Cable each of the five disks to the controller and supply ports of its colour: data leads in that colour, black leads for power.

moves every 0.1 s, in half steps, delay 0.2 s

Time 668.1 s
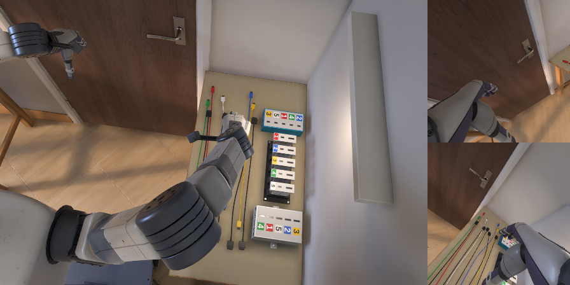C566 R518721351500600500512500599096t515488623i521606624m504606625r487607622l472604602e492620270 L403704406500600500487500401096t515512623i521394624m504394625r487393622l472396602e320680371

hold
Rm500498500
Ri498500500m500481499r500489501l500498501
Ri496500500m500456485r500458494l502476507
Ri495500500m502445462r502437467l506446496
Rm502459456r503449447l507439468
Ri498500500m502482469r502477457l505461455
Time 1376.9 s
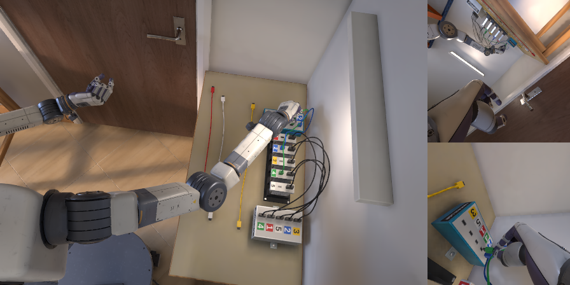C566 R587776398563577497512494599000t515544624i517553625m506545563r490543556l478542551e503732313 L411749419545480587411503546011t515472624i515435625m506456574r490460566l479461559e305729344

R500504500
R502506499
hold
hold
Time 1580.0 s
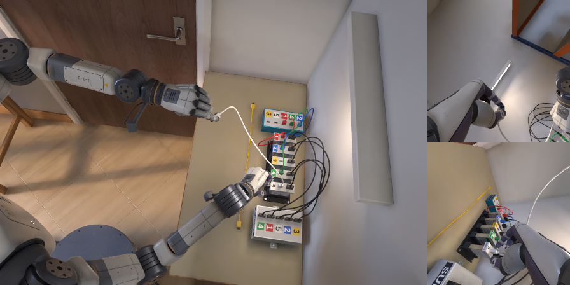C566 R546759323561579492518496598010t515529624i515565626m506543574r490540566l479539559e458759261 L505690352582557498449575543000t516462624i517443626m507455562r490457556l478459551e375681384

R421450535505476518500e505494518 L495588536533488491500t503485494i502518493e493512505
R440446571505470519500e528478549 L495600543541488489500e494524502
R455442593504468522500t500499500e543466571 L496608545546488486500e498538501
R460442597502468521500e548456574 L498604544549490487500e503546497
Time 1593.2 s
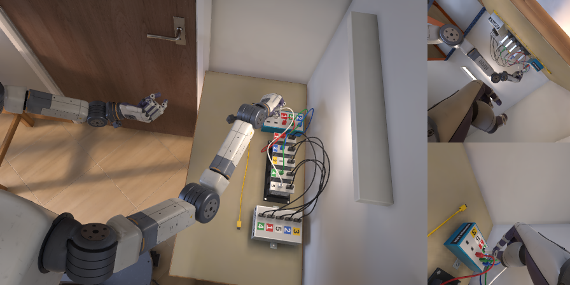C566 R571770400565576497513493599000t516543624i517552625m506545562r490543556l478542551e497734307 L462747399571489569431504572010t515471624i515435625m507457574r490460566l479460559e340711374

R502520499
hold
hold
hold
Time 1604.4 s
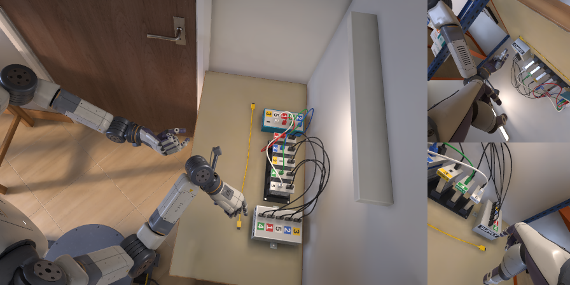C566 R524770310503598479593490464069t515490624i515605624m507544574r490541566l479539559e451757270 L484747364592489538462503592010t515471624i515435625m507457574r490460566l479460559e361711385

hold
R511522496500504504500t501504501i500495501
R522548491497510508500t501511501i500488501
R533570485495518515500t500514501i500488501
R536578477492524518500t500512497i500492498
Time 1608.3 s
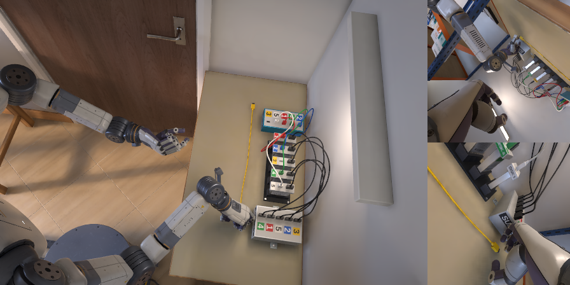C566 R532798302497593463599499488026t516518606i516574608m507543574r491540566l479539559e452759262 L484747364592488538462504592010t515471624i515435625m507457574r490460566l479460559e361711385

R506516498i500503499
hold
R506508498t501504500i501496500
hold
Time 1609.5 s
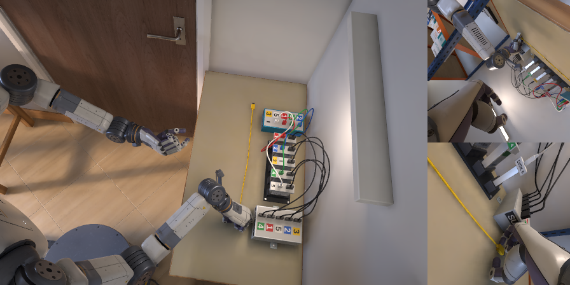C566 R533801302497593463599499488015t517524606i518566607m507543574r491540566l479539559e452759262 L484747364592488538462504592010t515471624i515435625m507457574r490460566l479460559e361711385

Rt500504500i500496501
Rt500504500i500495500
Rt500503500i500500501
Rt500503500i500501500
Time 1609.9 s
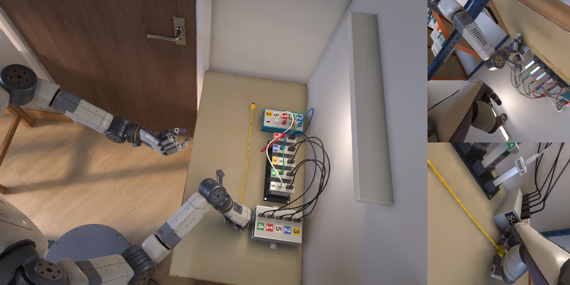C566 R533801302496593464599499488009t517529606i518563608m507543574r491540566l479539559e452759262 L484747364592489538462504592010t515471624i515435625m507457574r490460566l479460559e361711385

Rt500503500
Rt501501499i501497499
Rt501507496i502490496m500500497r500500498l500501498
Rt502512493i503484493r500500497l501500497
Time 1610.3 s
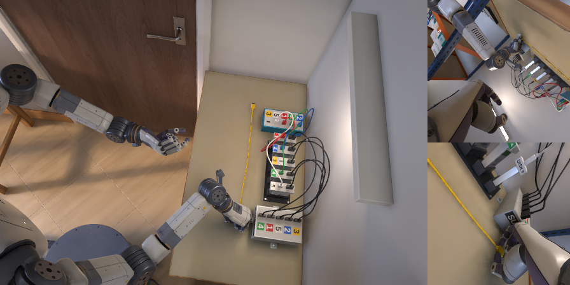C566 R533801302496593463599499488006t517533606i518564607m507543574r491540566l479539559e452759262 L484747364592488538462504592010t515471624i515435625m507457574r490460566l479460559e361711385

Rt502513493i503486493m500500497l501500497
R496502501t501514493i502486493m500500497r500500497l501500498
R496498501i500486493m500500497r500500497l500500498
R497496503t503515492m500500497l500500498
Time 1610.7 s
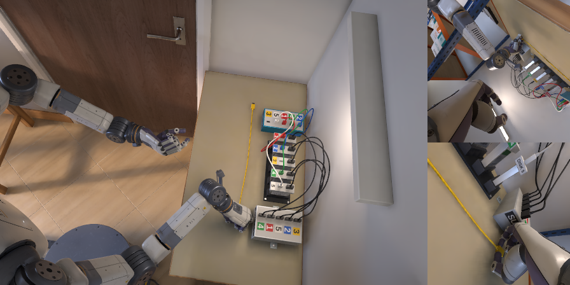C566 R533801301496593463599499488002t518534605i525559606m507543571r491540563l479539556e452759262 L484747364592488538462503592010t515471624i515435625m507457574r490460566l479460559e361711385

R498488501i496487493m500500497r499500497l500500498e507498495
R500482500t504510496i501488494m500500497l500501498
R499480498t502505498i502492496m500500497r500501497l500501498
Rm500500497l500501498
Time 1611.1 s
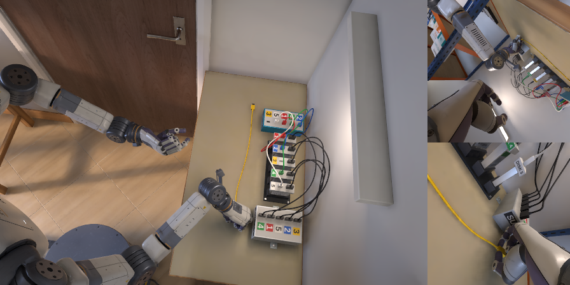C566 R532799302496593463599500488001t518536605i518559607m507543567r490540560l479539554e453759262 L484747364592489538462504592010t515471624i515435625m507457574r490460566l479460559e361711385

Rm500501498r500501498l500501498
Rm500501498
hold
Rm500501499r500501499
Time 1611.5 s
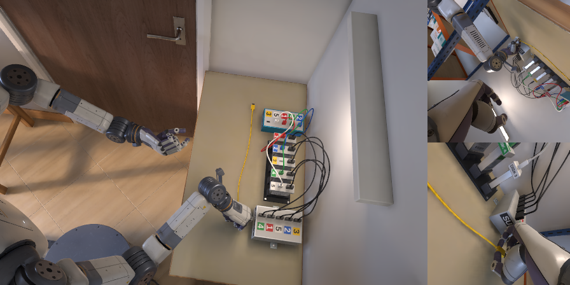C566 R532797302495593463599500488002t519534606i519559607m507544564r490541557l478541551e453759262 L484747364592489538462504592010t515471624i515435625m507457574r490460566l479460559e361711385

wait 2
R499482503r499502499l500501500 L503506492494500500500
R495464508503500503500 L506512483486498501500
R485450523507502508500 L511520472475498501500
R475452542513502512500 L513526467470496501500
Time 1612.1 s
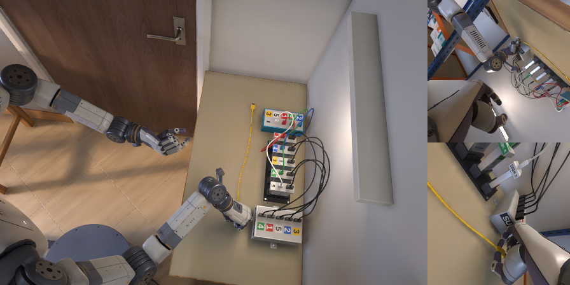C566 R532795302495593463599500488003t519534606i519559607m507545562r490543556l478542551e453759262 L484748363592490539462506592010t515471624i515435625m507457574r490460566l479460559e361712385

R466464561519500516500 L512532465464494501500
R459480572523500521500 L509534462462494502500
R458492574526502522500 L505532464460492503500
R456500575527502524500 L504532466460490503500
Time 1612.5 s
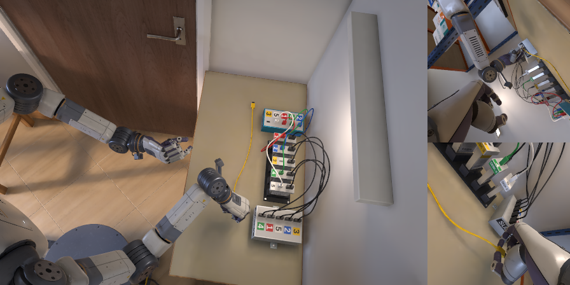C566 R526787311487595473599510488003t519534606i519559607m507545562r490543556l478542551e452757270 L487754357590500543459525588010t515471624i515435625m507457574r490460566l479460559e364720379

R456508575527502524500 L500532468461488504500
R457508577527502524500 L497532471462486506500
R457506577527504524500 L496532474462484506500
R454502576526504522500 L496532478462484506500e497538471
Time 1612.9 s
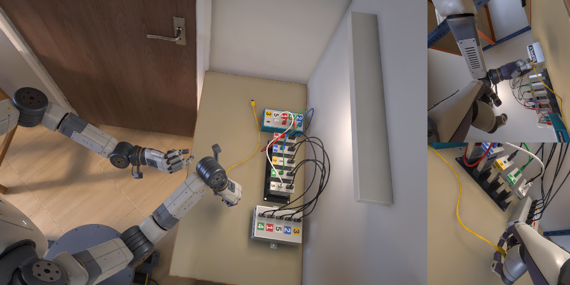C566 R517787327471595491595528490003t519534606i519559607m507545562r490543556l478542551e449755280 L487761350587515547452546574010t515471624i515435625m507457574r490460566l479460559e363730373

R454496574524506523500 L500534483464484507500e502532471
R453490572522508524500e495484530 L506538489464484507500e508530467
R459482565519508522500e508486516 L522542500470486505500
R463480555516508519500e517490504 L532540511478488504500
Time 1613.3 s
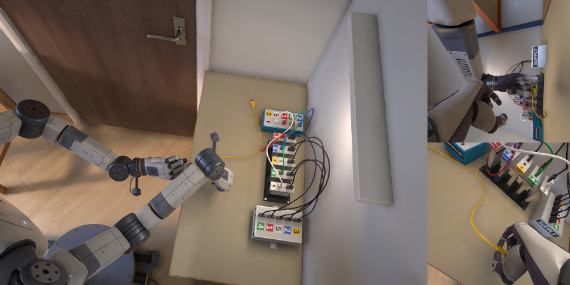C566 R508787344456589509589545493003t519534606i519559607m507545562r490543556l478542551e446752288 L486768346580532550442561554010t515471624i515435625m507457574r490460566l479460559e363737367

R474480542512508515500t500509496i501490495e517492500 L534532517486494503500
R479482530509508512500t500508497i501491495e516494496 L528520517
R489490515t500506498i501493496 L515510511
hold
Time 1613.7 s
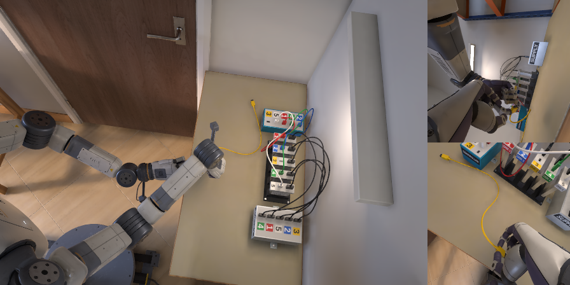C566 R501783355447582521583556494003t518534606i519559607m507545562r490543556l478542551e450750288 L492776348576542550437566541010t515471624i515435625m507457574r490460566l479460559e369739361

R500498500
hold
hold
hold
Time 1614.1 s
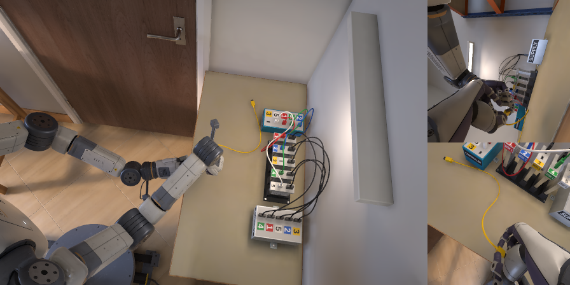C566 R499782356445581523582557493003t518534606i519559607m507545562r490543556l478542551e450750288 L493776349576542550437566541010t515471624i515435625m507457574r490460566l479460559e369738361

L503502501506502498500t500498500i500502500
L503506501511504496500t501493498i501507498m500500498r500500498l500500499e503506490
L504510500517508493500t500498499i500503499m499500500r500500499l500501500e503510486
L504514500521508494500t501493498i501507498m500500498r500500498l500500499e504512483
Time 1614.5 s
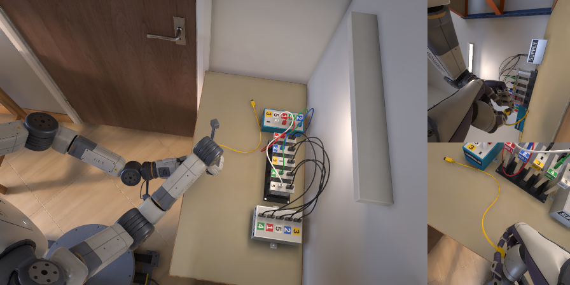C566 R500781356445581523582557493003t518534606i519559607m507545562r490543556l478542551e450750288 L494777349577539550438565544007t515469624i516437625m507457574r490460566l479460559e370739360

L507512502521508494500t500501501i500499501m500500501r500500501l500500501e506510483
L505510502521508492500t500495499i500505499m500500498r500500499l500500499e509508484
L504510500517508493500t500489497i501510497m500500497r500500497l501500497e508504486
L504508499511506496500t499500500i499500500m500500501r500500501l501500501e506504489
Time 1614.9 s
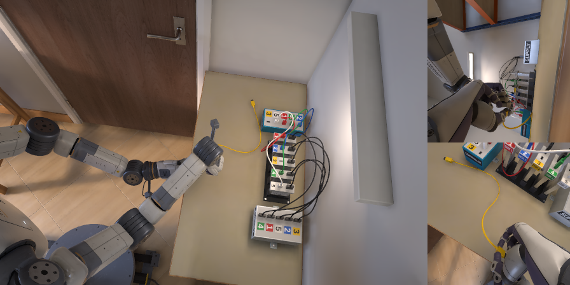C566 R500782356445581523582557493003t518534606i519559607m507545562r490543556l478542551e450750288 L495778350582528551444561556002t516465623i516441624m507457573r490460565l478461559e371741357

L507508502t499507502i499493502l500500502e509504486
L509510507m500500502r500500502l500500502e511502483
L507510506m500500501r500500501l500500501e508504486
L500508506e502506493
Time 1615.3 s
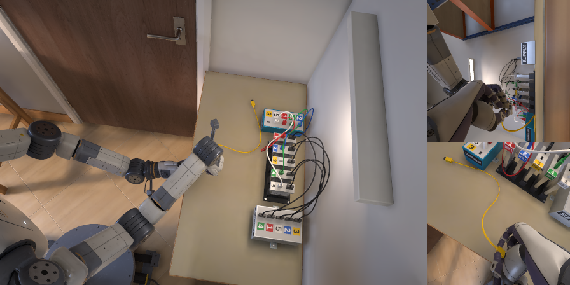C566 R500781356445581523582557493003t518534606i519559607m507545562r490543556l478542551e450750288 L496780350583523550447559561004t515467624i516440625m507457574r490460566l479461559e373741354

L496508506
L497506508
L496506506
L496504506
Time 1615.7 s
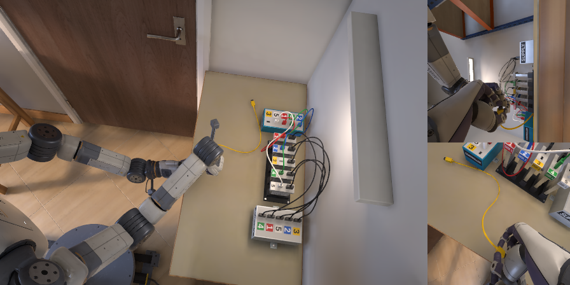C566 R500781356445581523582557493003t518534606i519559607m507545562r490543556l478542551e450750288 L496782351584524550447559561006t515468624i515438625m507457574r490460566l479461560e373742353

L497504503
hold
L502498499
L504496499
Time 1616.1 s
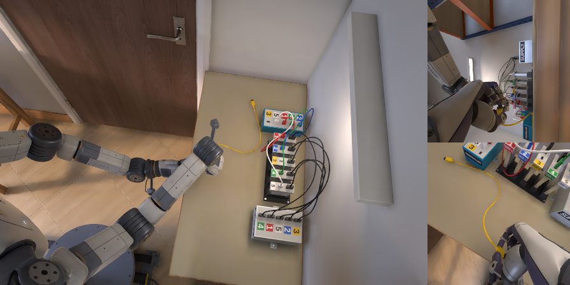C566 R499782356445581523582557493003t518533606i519559607m507545562r490543556l478542551e450750288 L496782352584524550447559561007t515468624i515436625m507457574r490460566l479461560e372742353

hold
hold
Li499502500
hold
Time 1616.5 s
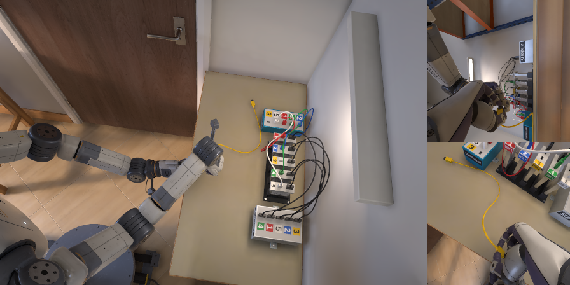C566 R500782356445581523582557493003t518533606i519559607m507545562r490543556l478542551e450750288 L496782351583524550447559561007t515468624i515437625m507457574r490460566l479461560e373742353

Li500502500
hold
hold
L504498499502500499500
L506496498502502499500
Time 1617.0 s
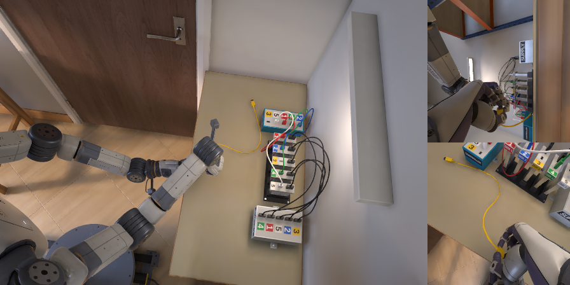C566 R500782356445581523582557493003t518533606i519559607m507545562r490543556l478542551e450750288 L496782351583524550447559561006t515469624i515438626m507457574r490460566l479461560e373742353

L507496502
L507496508i500500499
L508496510i500499500
L506496510
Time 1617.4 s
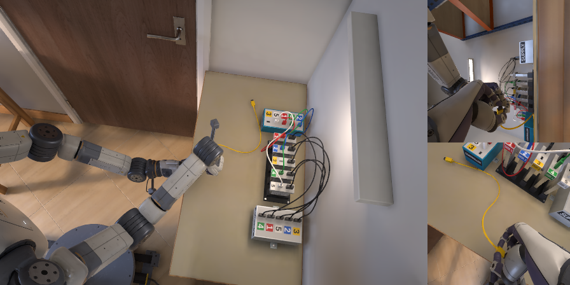C566 R500782356445581523582557493003t518533606i519559607m507545562r490543556l478542551e450750288 L497781352584523549448559562006t515469624i515439625m507457574r490460566l479461560e374741353

L503498507
hold
L501500502
Lt500496500i500505500
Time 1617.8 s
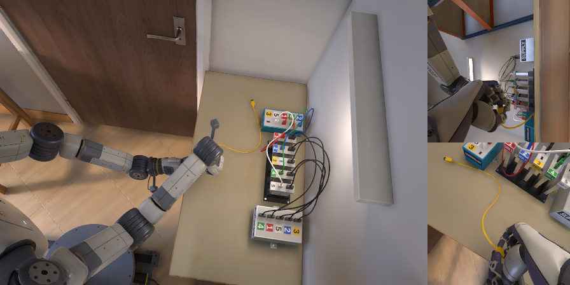C566 R500782356445581523582557493003t518533606i519559607m507545562r490543556l478542551e450750288 L498781353584523549448559562007t515469624i515438626m507457574r490460566l479461560e375740353

hold
Lt500496500
Lt500496500i500500499
hold
Lt500497500
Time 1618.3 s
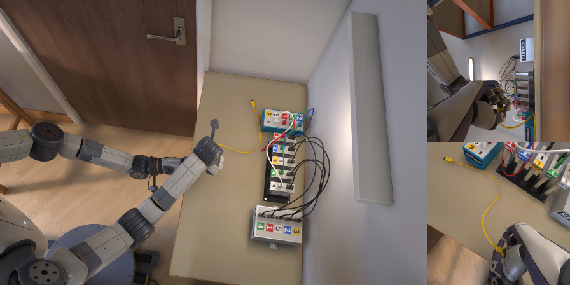C566 R499782356445581523582557493003t518533606i519559607m507545562r490543556l478542551e450750288 L499780353584523549448559562001t515464624i515440626m507457574r490460566l479461560e375740353

Lt500496500
hold
Lt500501500
Lt500495498i501507498m500500499r500500499l500500499
Lt501489496i502514496m500500497r500500497l501500497
Lt502484494i503517494
